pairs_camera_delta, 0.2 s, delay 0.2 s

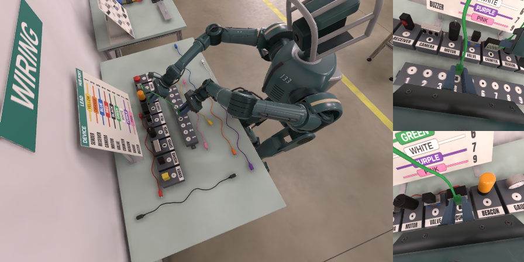R -251 -176 1054, -65 56 51, -35 -82 46, 15. L -83 -100 1004, -70 54 47, -33 -83 45, 15. Base. Camera 1740, -5 -47 -88

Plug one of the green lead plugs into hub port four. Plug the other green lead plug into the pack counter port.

R: position x=+1 y=+3 z=+4 grip=-15 | L: position x=+0 y=+1 z=+5 grip=-15 | base forward=+0 left=+0 turn_left=+0.0
